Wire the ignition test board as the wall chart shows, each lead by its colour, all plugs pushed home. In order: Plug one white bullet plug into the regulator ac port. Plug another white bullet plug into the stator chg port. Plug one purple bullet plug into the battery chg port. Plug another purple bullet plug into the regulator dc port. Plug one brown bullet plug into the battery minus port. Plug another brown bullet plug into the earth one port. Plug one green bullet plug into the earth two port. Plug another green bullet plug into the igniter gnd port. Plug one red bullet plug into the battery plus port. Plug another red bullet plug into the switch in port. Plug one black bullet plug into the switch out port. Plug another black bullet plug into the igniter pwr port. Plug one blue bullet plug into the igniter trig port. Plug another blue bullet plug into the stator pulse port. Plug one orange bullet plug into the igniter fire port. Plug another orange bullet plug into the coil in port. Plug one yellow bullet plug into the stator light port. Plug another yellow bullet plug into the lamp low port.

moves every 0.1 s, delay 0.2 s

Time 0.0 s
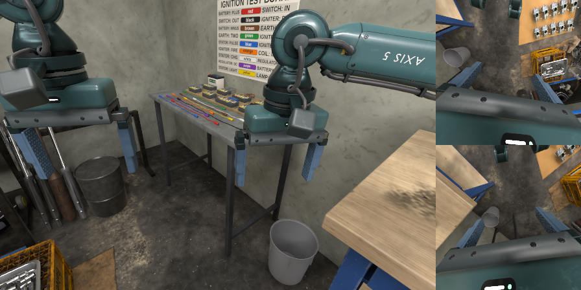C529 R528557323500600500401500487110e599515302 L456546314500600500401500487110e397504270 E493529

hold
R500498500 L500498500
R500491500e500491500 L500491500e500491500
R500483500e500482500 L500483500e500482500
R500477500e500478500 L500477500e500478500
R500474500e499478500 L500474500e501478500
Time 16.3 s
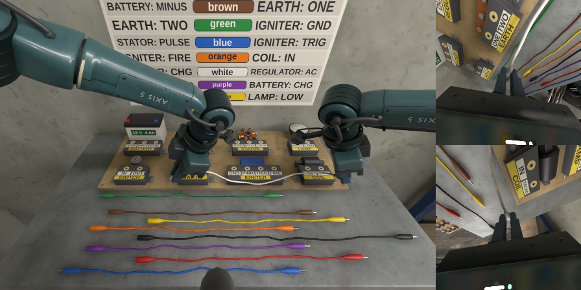C540 R579594336539592504519487597010e616527289 L478594337456590507529521406010e440511307 E500540

R474489521507506513500 L506489520510490489500
R473490522506506513500 L507491522510490489500
R471492523506506514500 L508492523510490488500
R469493524507506514500 L508492523510490488500
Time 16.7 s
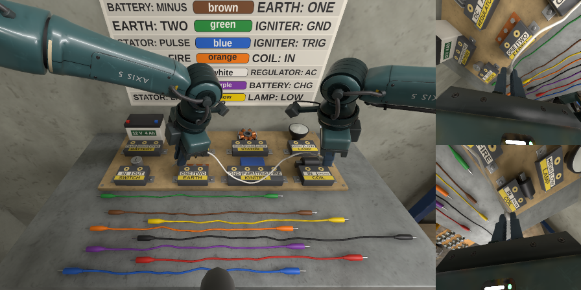C540 R569588344521597511531483594010e615525290 L480588345471595515547528416010e434509305 E500540

R468495524507506514500 L507494523510490488500
R467495525507506513500 L508495524510490488500
R467496526507506513500 L508496525510490488500
R468497526507506514500 L508497525510490488500e498501500
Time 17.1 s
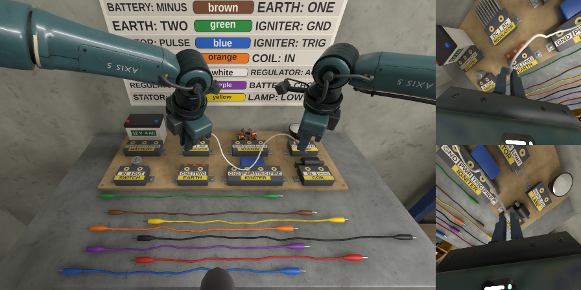C540 R555585354502598519543482588010e611527294 L483585355485595526564530429010e430509304 E500540

R468497526506506514500 L508497525511490488500
R469497525506506513500 L508497524511491488500
R469498524507506513500e489505508 L507498523510491488500
R470499523507506514500 L506500522509490488500
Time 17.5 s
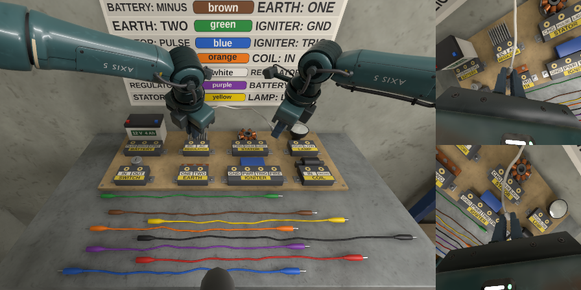C540 R541583365484594528555485582010e605530299 L487583366497592540579527445010e429510304 E500540

R473501522507506514500 L506501521510490488500
R475503521507506513500 L506503520510490488500
R478507518507506513500 L504507517510490489500
R484513514507506514500 L502514513510490489500
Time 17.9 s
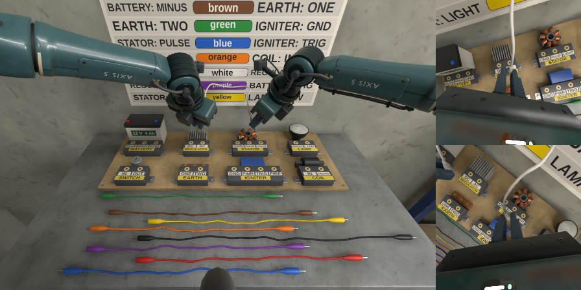C540 R528583376468586540565489575010e600533303 L490583376506584554591518462010e429513305 E500540

R491520509507505513500 L502520508509491488500
R496525505506505511500 L500525505508491489500
R499526502504504510500 L499527503507493492500e499520505
R500520501502502506500 L499521501504496495500
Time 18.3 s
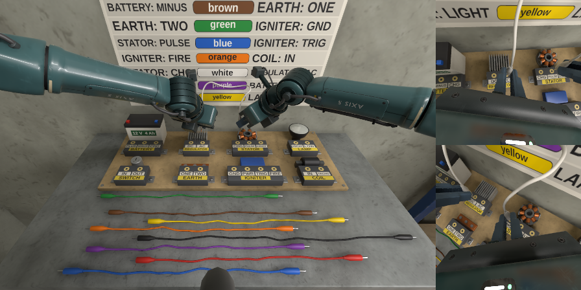C540 R520589382456574551573496568010e600541304 L491589382511574567597506478010e428518307 E500540

R501513500 L500513500
R500506500 L500506500
hold
hold
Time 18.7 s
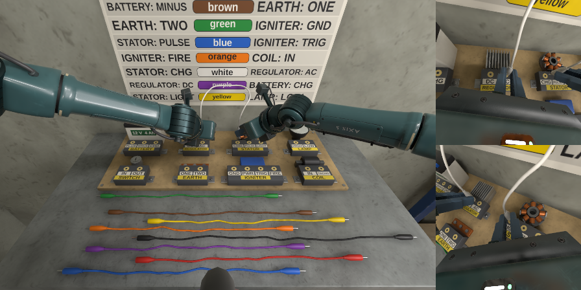C540 R520597383452568556576500565010e601547302 L490598383512568572599500485010e427525309 E500540

hold
hold
hold
hold
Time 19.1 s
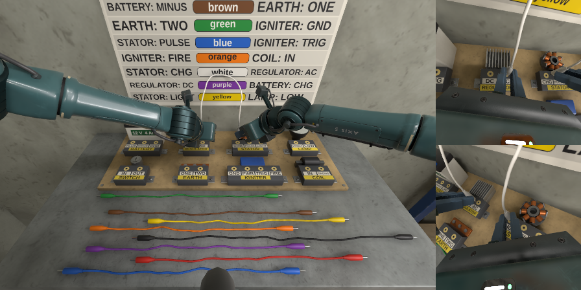C540 R520598383452568555576500565010e601547302 L490598383512568572599500485010e428525309 E500540

R500504500 L499502502
R500508500e498501501 L498505503
R500510500e498502501 L499508502
R500509500e499504500 L500509500
Re501502499
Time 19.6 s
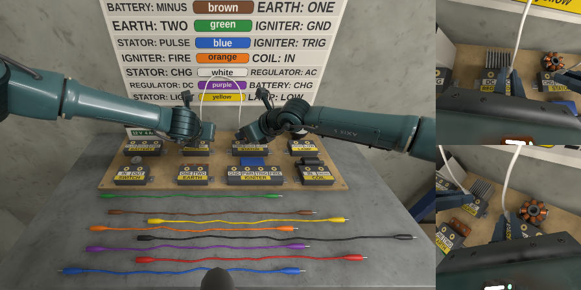C540 R520599383452568555576500565010e601548302 L490599384511568572599500485010e428526309 E500540

L499502500
hold
hold
R501508500499500499500 L499508500
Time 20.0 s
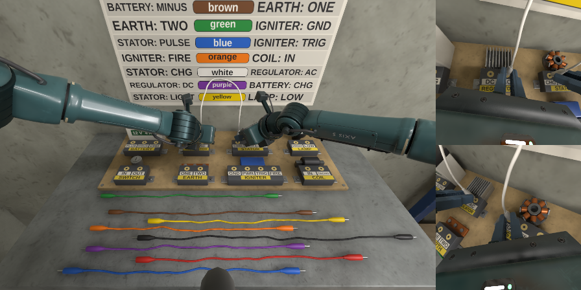C540 R520601383452567556576500565010e601548303 L490601384512568573599500485010e428527310 E500540

R501515500 L499515500498500501500
R501519500498500498500 L499519500
R501521500 L499521500497500501500
R501521500 L499522500
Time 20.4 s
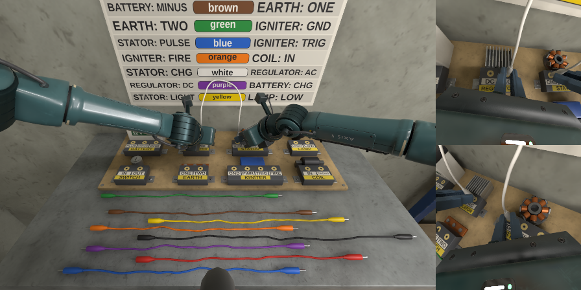C540 R520603383451567556576500566010e600550303 L490603384512568573599500484010e428529310 E500540

hold
R501517499496500497500
hold
hold
R501508499497500498500 L499508500497500500500e502497500
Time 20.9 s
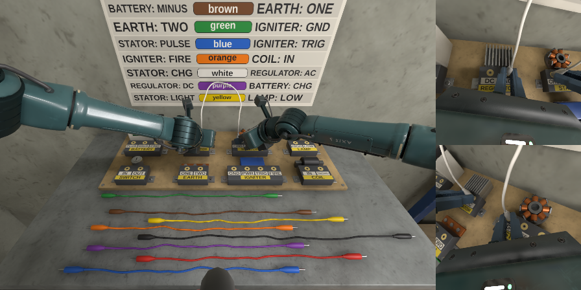C540 R520604384452567557576499566010e600551304 L490604385511567573599500484010e428531311 E500540

R501501499498500499500 L499500500498500500500
R501499499 L499499500
L499498500
hold
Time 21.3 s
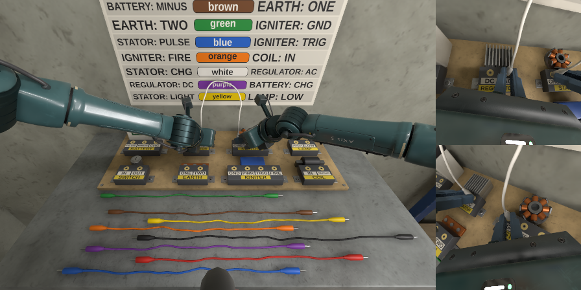C540 R520604383451567556575500566010e601550302 L490604384512568572599500484010e428529310 E500540

hold
R501499500500500500510 L499498500501499500510
R501499500500500500507 L499498500501499500507
hold
hold
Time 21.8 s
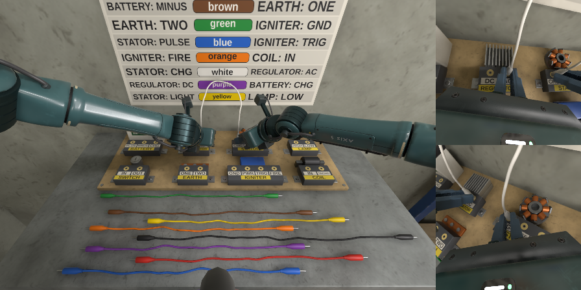C540 R520604383452568556575500566010e600550302 L490604384512568572599499484010e428529310 E500540

R502495497 L500496496
R506486492 L499487489
R511477487500500499500 L497474483499501501500
R513471483499499497500 L494461480498502503500e487466488
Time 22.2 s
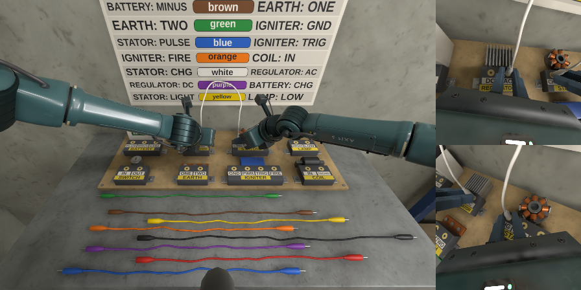C540 R521603382452568556576500566017e601549302 L490603383511568573599500485017e428528309 E500540

R511470483497498496500 L493453481497503504500e489459484
R508474486497497494500 L493450485495504506500
R505479488496496492500 L492449488494506508500
R504480488495496490500e498479501 L491449488493507509500e496481489
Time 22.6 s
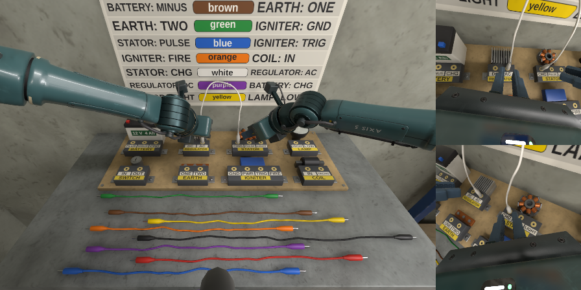C540 R525593377453570555575498566017e608543298 L488590376511569571599502483017e422515305 E500540

R504482484495495489500e497478501 L488453485492507510500e491474481
R506486480494494487500 L484462480490509510500e492473480
R508489476494494486500 L483471476489510512500e490482483
R507492474494494486500 L482480474489510513500
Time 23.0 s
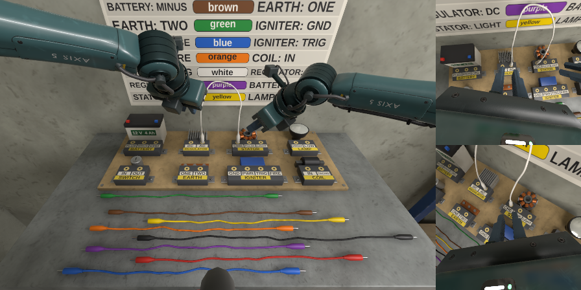C540 R528583369461580546569492572017e608534298 L484565369508578561595513472017e418502296 E500540

R508495474493494485500 L480486474489510513500
R508496473493494485500 L480490473490510512500
R508497472493493486500 L480493473490509512500
R508498472493493486500 L480495472489509513500
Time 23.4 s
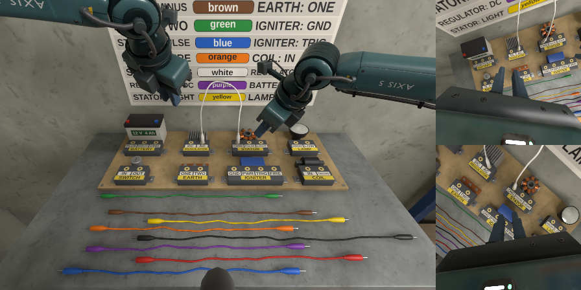C540 R531579358476590535560485579017e607527297 L476555357501588547586523455017e414496290 E500540

R509499472493494486500 L480497472489510513500
R509499472494494486500 L479499472489510512500
R508499471494494486500 L479501472489509512500
R508500472493494486500 L479502472489509512500e496495492
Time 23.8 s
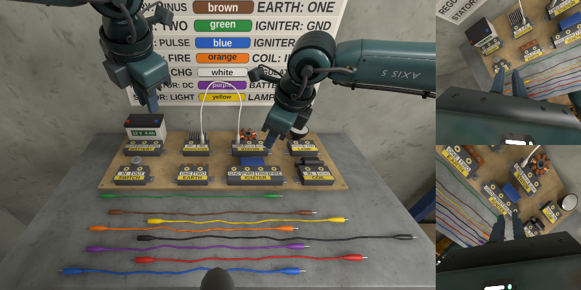C540 R534578348491596526549482585017e605522298 L468552346491593535575529441017e410494286 E500540

R508502472493494486500 L479505472489510513500
R508503473493494486500 L480507473490510513500
R508504473493494486500e488491504 L481510474489509512500
R508506474493494486500e486492505 L481513474489509512500
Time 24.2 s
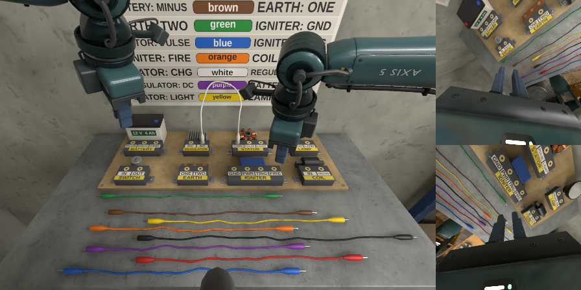C540 R539578333513598516535481592017e602518298 L458553332476595520557530423017e408493282 E500540

R507508475494494486500e485495506 L481517475490510512500
R507511476494493486500 L482522476490510512500
R507514477493494486500 L483529477489510512500
R507517478493494486500e479502511 L485536477489510512500e508507514
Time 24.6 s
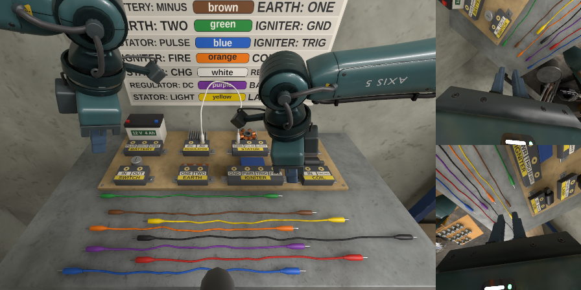C540 R542580322533594508523484596017e596515300 L450559321461592510539526412017e406493281 E500540

R506520480494494486500e473496510 L486541479489509512500e512509518
R505523481494494487500e471499510 L487545481490509512500
R504525482494494487500e472508512 L487548482490509511500
R504525483494494487500 L488549483490509510500
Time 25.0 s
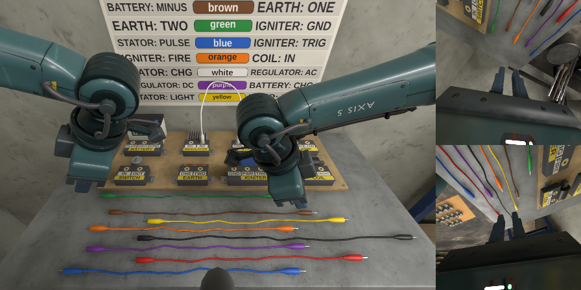C540 R545588312552585504510490599017e587515305 L443575311445584502521516404017e409497287 E500540

R504521485495495489500 L490543485492508509500
R503516488496496492500 L493533488494506507500e510531520
R502510493497498495500 L496520493496504504500e501526512
R500505497 L498509497e499514505
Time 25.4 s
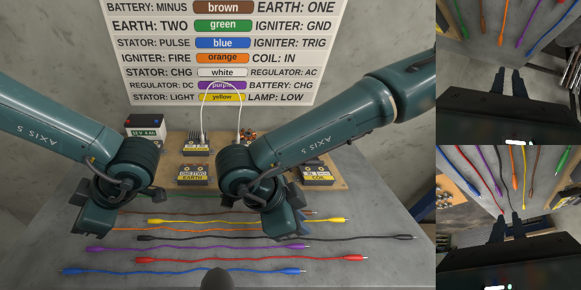C540 R547598305567574502500497600017e575520309 L437595304432573499506504400017e417507299 E500540

hold
R500500500 L500499500500500500500
R500500500500500500500
R500507500 L500507500
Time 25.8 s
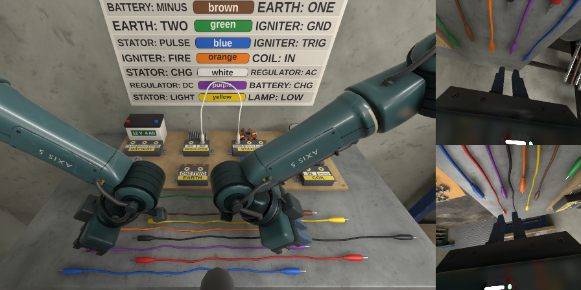C540 R548601303570571501498500600017e572522311 L436601302429571499503501400017e417514302 E500540

R500520500 L499520500
R500527501 L499527500
R500523501 L499524500e497525506
R500517500 L500518500e495524504
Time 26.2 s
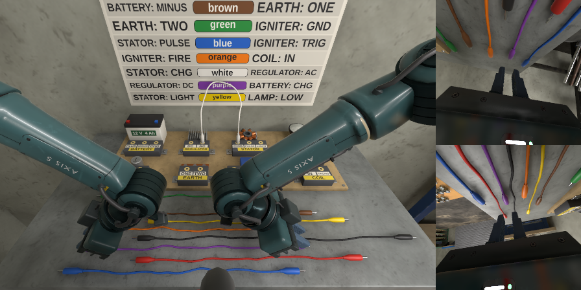C540 R548607303570571501498500600017e571525312 L436607302429571498503501400017e418517304 E500540

R500513499 L500513500
R500509500 L500509500
hold
R500503500
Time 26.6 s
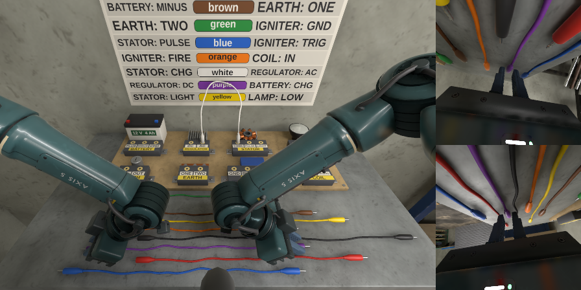C540 R548614303571571501498500600017e569531313 L436614302429570499503501400017e418526306 E500540

R500503500500500501483 L501500501500500500483
hold
hold
hold
